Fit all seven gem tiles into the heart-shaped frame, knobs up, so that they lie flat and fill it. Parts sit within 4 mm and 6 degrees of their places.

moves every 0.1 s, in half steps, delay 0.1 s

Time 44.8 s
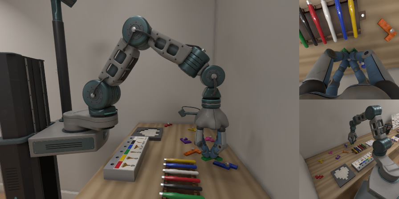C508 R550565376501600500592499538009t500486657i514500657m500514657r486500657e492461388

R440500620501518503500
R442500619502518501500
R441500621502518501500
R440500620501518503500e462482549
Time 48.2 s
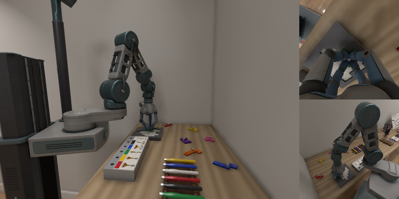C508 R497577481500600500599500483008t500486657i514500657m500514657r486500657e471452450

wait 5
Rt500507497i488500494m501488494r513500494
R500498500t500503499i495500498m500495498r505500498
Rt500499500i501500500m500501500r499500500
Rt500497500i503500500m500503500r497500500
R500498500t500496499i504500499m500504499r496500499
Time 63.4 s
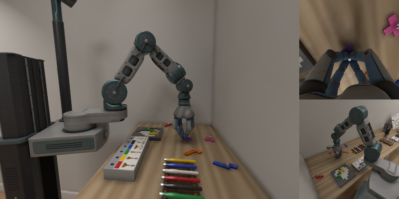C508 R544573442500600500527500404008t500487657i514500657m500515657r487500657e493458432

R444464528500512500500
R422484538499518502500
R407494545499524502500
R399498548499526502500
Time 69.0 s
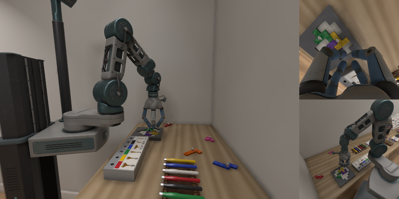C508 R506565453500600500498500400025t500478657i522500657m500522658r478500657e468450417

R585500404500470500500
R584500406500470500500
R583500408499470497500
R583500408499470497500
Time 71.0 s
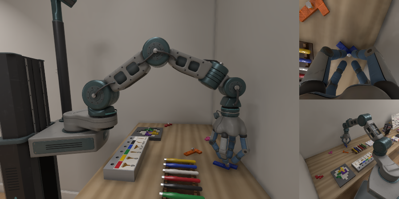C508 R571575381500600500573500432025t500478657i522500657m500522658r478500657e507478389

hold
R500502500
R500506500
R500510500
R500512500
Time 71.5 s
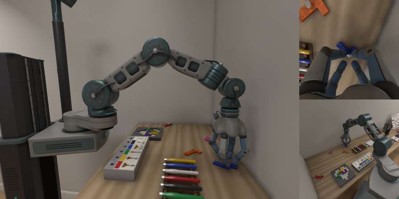C508 R571575381500600500573500431025t500478657i522500657m500522658r478500657e507478389

R500512500
R500510500
R500510500
R500510500
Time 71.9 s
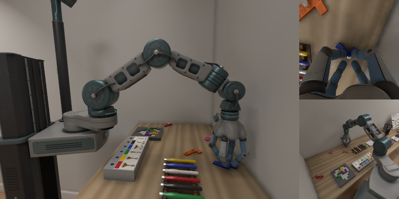C508 R571578381500600500573500431025t500478657i522500657m500522658r478500657e508479389

R500508500
R500504500
hold
hold
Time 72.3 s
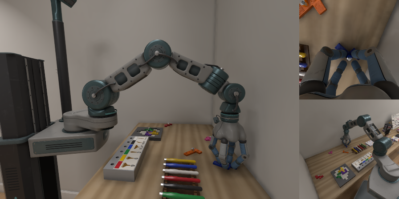C508 R571580381500600500573500431025t500478657i522500657m500522658r478500657e509480389

Rt500504500i496500500m500495500r504500500
hold
R500502500t500504500i496500500m500495500r505500500
Rt500504500i496500500m500495500r505500500
R500500500t500504500i496500500m500495500r505500500
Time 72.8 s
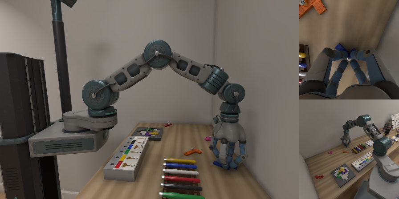C508 R571580381500600500573500431016t500482657i518500657m500517658r482500657e509480389

Rt500504500i496500500m500495500r505500500
Rt500499500i496500500m500499499r505500500
Rt500502499i497500499m500495498r503500498
Rt500506497i492500495m500490494r509500495
Rt500510495i487500492m500484492r514500492
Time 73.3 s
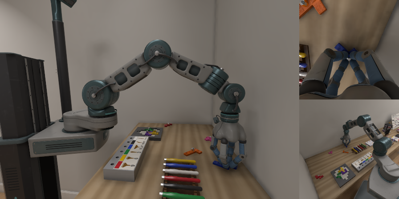C508 R571580381500600500573500431012t500484657i515500658m500515658r485500658e509480389

R500486500i486500492m500484491r515500492
R500462500
R493444506m500485492e477474499
R485434515500498500500
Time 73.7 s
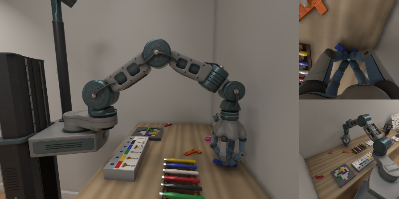C508 R571576381500600500573500431009t500486657i514500657m500513657r486500657e508478389

R471444533500494500500
R452466556500488500500
R433486574500484500500
R420496583502482501500
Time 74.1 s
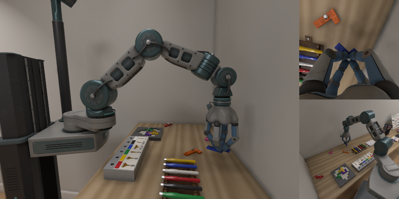C508 R565565388501600500576499435009t500486657i514500657m500513657r486500657e500469392

R415498590501480503500
R417500592501478503500
R416500594499478502500
R415500592500480500500
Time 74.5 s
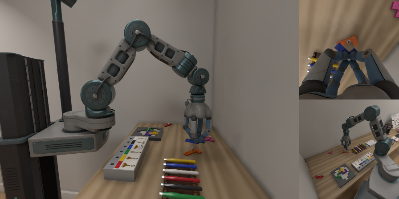C508 R548565406500600500585500447009t500486657i514500657m500513657r486500657e488459399

R415500592502480501500
R415500592501480503500
R417500592501480503500
R417498592501480503500
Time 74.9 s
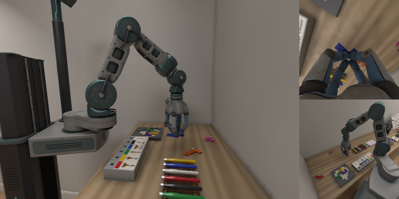C508 R529565426501600500592499460009t500486657i514500657m500513657r486500657e477453406

R417498591500480500500e466492523
R419500587500480500500e471494522
R429504574501480503500
R445512561501484503500
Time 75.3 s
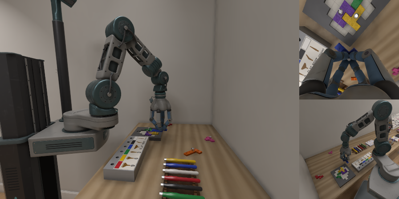C508 R512565445501600500597499474009t500486657i514500657m500513657r486500657e470451412

R463524541501488503500
R480534522
R492536509500498500500
R498528504
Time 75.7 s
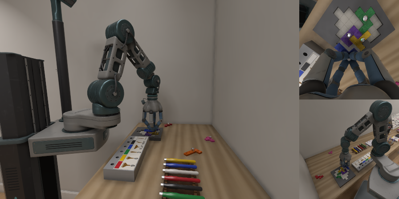C508 R503570454500600500598500483009t500486657i514500657m500513657r486500657e470451418

R500514500
R501504498
hold
hold
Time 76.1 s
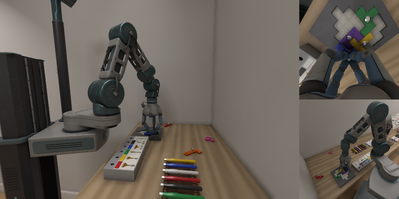C508 R503574455500600500599500483009t500486657i514500657m500513657r486500657e472453421

R500500500
R500502500500498500500
R501504498
R501504498500498500500
R501506498
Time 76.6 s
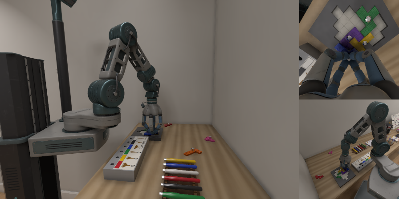C508 R503574454500600500599500484009t500486657i514500657m500513657r486500657e472453421

R500508500
R500508500
R500508500i487499493r515499492
R500508500
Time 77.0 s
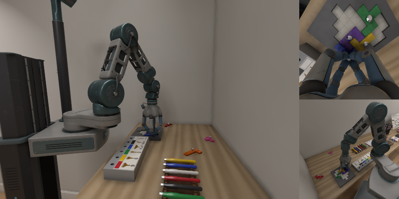C508 R503576454500600500599500484009t500486657i514500657m500513657r486500657e473453422

R500508500
hold
hold
hold
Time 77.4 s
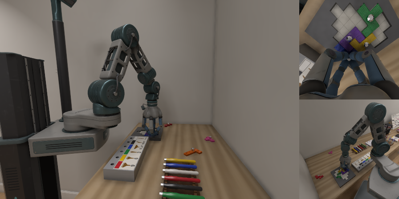C508 R503577454500600500599500484009t500486657i514500657m500513657r486500657e474454423

R500498500t500506497i490499495m500489495r511499494
Rt500502499i497500498m500496498r504500498
Rt500499500i501500500m500501500r499500500
R500498500t500497500i503500500m500503500r497500500
Rt500495500i505500500m500505500r495500500
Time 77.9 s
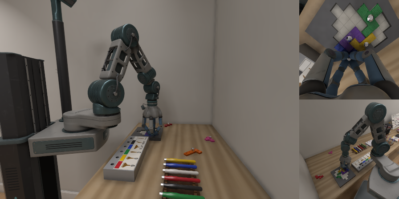C508 R503577454500600500599500484011t500484657i516500657m500514658r485500657e474454422

R500494500t500493500i506500500m500508500r493500500
R500476500t500496500i504500500m500506500
R501456498500498500500r497500500
R509448489500496500500m500501500
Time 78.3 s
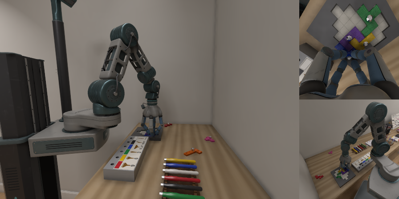C508 R503574454500600500599500484024t500478657i521500657m500521658r479500657e473453421

R523454477500492500500t500500501
R546472459500482500500
R565488441500472500500
R581498424499464502500
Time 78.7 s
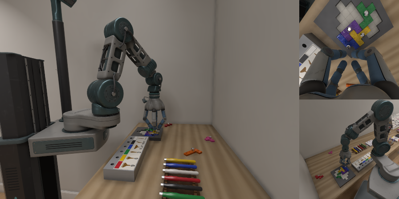C508 R508565450500600500600500492025t500478658i521500657m500522658r478500657e469451414

R589500414500460500500
R593500411500458500500
R592500413500458500500
R588500416500460500500
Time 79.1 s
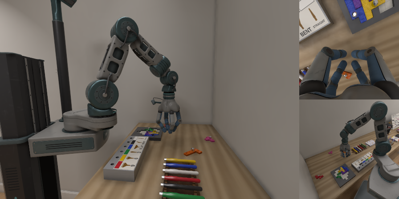C508 R526565432499600500598501520025t500478658i521500657m500522658r478500657e477454408

R582502420499460497500
R568510433499464497500
R551522452499472497500
R532536472499482497500
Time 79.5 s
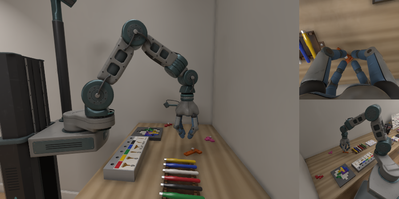C508 R543566416499600500589501546025t500478658i521500657m500522658r478500657e487459402

R514542487500490500500
R506534496
R502524501
R499510502499500497500
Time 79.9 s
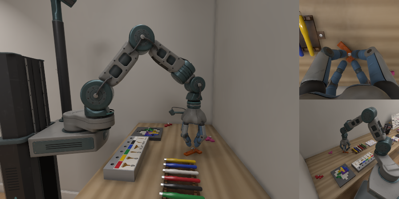C508 R548573412499600500584501554025t500478658i521500657m500522658r478500657e493464401

hold
hold
hold
R500502500
R500506500
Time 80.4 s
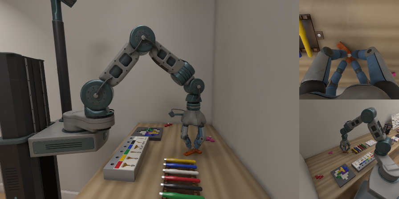C508 R548575412500600500584500554025t500478658i521500657m500522658r478500657e493464401

R500510500
R500510500
R500510500
R500512500
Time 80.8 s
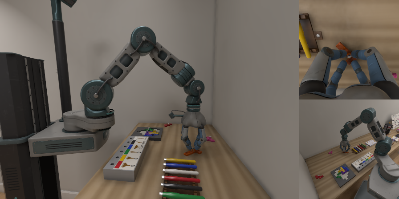C508 R548576412500600500584500554025t500478658i521500657m500522658r478500657e494465402

R500512500
R500512500
R500510500
hold
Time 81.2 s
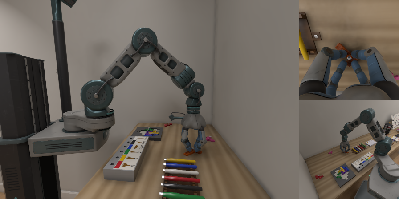C508 R548579412500600500584500554025t500478658i521500657m500522658r478500657e495466402

hold
hold
Rt500506500i496500501m500495500r505500500
hold
Rt500506500i496500500m500494500r505500500
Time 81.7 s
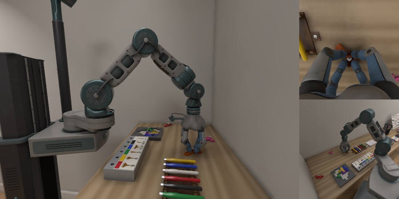C508 R548580412500600500584500554020t500481658i520500658m500520658r480500658e495466402

Rt500506500i494500500m500494500r505500500
Rt500506500i494500500m500494500r505500500
Rt500502500i495500500m500499500r505500500
Rt500504498i497500498m500495497r503500498
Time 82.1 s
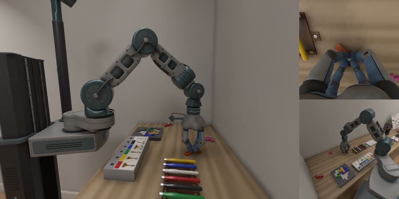C508 R548579412500600500584500554011t500486659i515500658m500516659r485500658e495466402

Rt500507496i491500495m500489494r509500495
Rt500511494i486500492m500483491r514500492
Rt500511493i485500491m500482490r515500491
R500486500t500511494m500483491
R500464500
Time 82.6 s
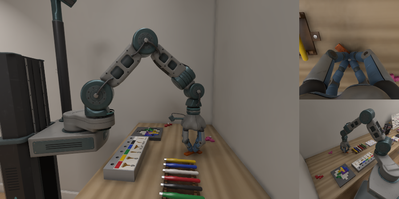C508 R548580412500600500584500554008t500488658i514500657m500515658r486500657e495466402

R496444505i486500492r514500492e468480493
R487436514500496500500
R469446530500490500500
R451466553499480502500
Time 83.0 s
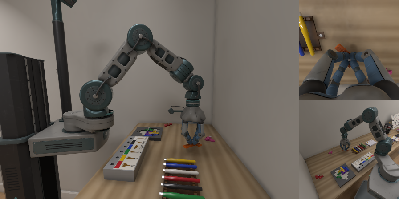C508 R547569413500600500583500555008t500488657i514500657m500515658r486500657e489462401

R435486570499474502500
R425496579500470500500
R420500583502468501500
R417500586501466503500
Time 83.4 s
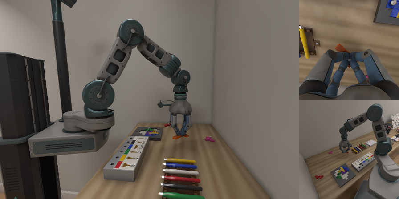C508 R534565426500600500572500569008t500488657i514500657m500515658r486500657e480456405

R417500586499466502500
R419500587500466500500
R417500586502468501500
R417500586501468503500
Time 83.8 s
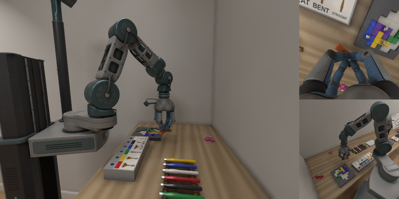C508 R516565445500600500553500585008t500488657i514500657m500515658r486500657e472453412

R420500583499466502500
R424500580500466500500
R432502571502470501500
R446506555501476503500
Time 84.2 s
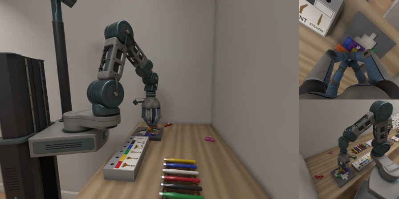C508 R499565463500600500531500595008t500488657i514500657m500515658r486500657e468451419

R464516539499482502500
R482528523500490500500
R492532509500494500500
R497524501502498501500
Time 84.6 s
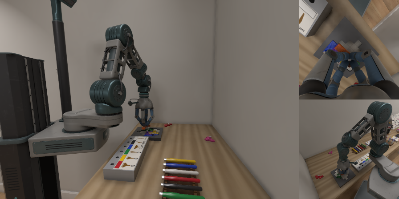C508 R491568472500600499517501598008t500488657i514500657m500515658r486500657e467452426

R500514500
hold
hold
hold
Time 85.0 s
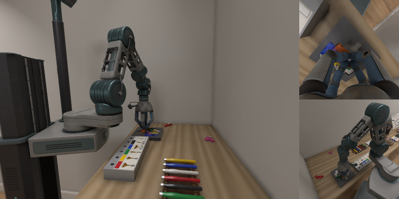C508 R490572472500600500517500599008t500488657i514500657m500515658r486500657e469453429

R501500498
R501504498500502500500
R501508498
R500510500
R500510500
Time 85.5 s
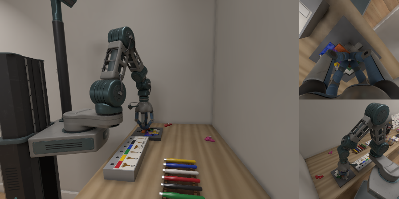C508 R490573472500600500517500598008t500488657i514500657m500515658r486500657e469454429

R500510500
R500508500e501508498
R500508500
R499508497
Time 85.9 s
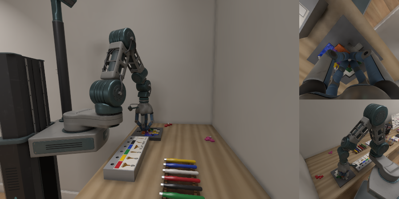C508 R490575472500600500517500598008t500488657i514500657m500515658r486500657e470455430

R500510500
R500508500t500510495i486501492m500482490r514501492
Ri486501492r514501492
R500500500i486501492r514501492
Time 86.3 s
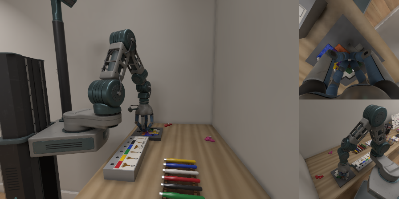C508 R490577472500600500517500598008t500487657i514500657m500515658r486500657e470456431

Ri486501492r514501492
Ri486501492r514501492
Ri486501492r514501492
Ri486501492r514501492
Ri486501492r514501492
Rt500506497i491501495m500488494r509501495
R500498500t500502499i498500499m500497499r502500499
Rt500498500i502500500m500502500r499500500
Rt500496500i503500500m500504500r497500500
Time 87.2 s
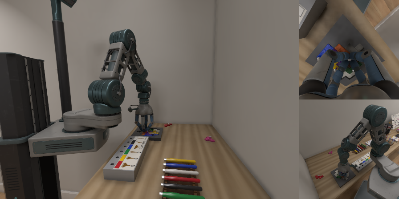C508 R490577472500600500517500598009t500487658i514500657m500515658r486500657e470456431

R500498500t500493500i506500500m500506500r494500500
Rt500492500i507500500m500507499r492500500
R500490500t500495500i505500500m500503499r495500500
R500472500i502500500r498500500
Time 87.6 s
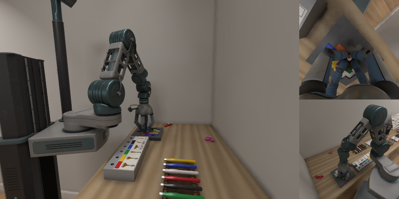C508 R490576472500600500517500598022t500480658i520500657m500521658r480500657e470455430

R503456503
R510450511500504500500
R525458524500508500500
R546476544498518499500
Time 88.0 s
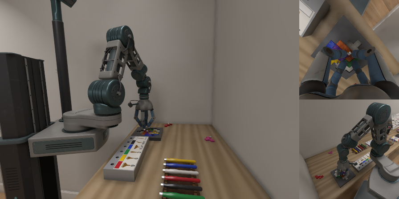C508 R491568473500600500518500598025t500478658i522500657m500522657r478500657e468453426

R564492563498526499500
R578498577500532500500
R584500582500536500500
R586500583500538500500
